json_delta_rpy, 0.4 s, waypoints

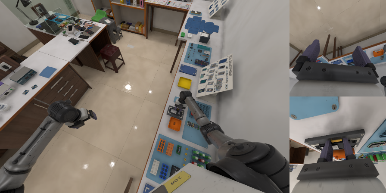R 328 -444 26, -27 32 -91, -77 -64 0, 32. L 488 209 328, 0 0 -100, 0 -100 0, 94. Base. Camera 215 -30 889, 39 -21 -89, -48 -88 0

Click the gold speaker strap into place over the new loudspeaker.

{"right": {"position": {"x": 0.6, "y": -0.9, "z": 0.0}, "rotation": {"roll": 0.0, "pitch": -0.2, "yaw": 0.1}, "grip": 0.25}, "left": {"position": {"x": 0.0, "y": 0.1, "z": -0.7}}}
